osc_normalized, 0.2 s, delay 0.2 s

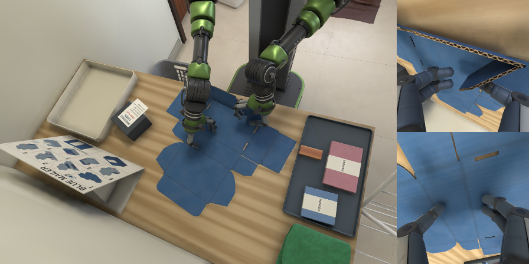R 599 -53 20, 3 17 -98, -96 29 2, 70, tips 0 -44 144, 12 43 145, -12 43 146. L 487 74 45, 28 -41 -87, 13 91 -39, 30, tips 0 25 130, 12 -23 130, -12 -23 130. Base. Camera 856 230 884, -28 -33 -90, -43 88 -19

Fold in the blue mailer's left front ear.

[0.000, 0.000, 0.000, 0.000, 0.000, 0.000, -0.07, 0.000, 0.000, 0.000, 0.000, -0.006, 0.005, 0.000, 0.000, 0.000, -0.042, -0.004, 0.006, 0.011, 0.002, 0.003, 0.53, 0.000, 0.000, 0.000, 0.000, 0.000, 0.000, 0.000, 0.000, 0.000, 0.000, 0.000, 0.000]
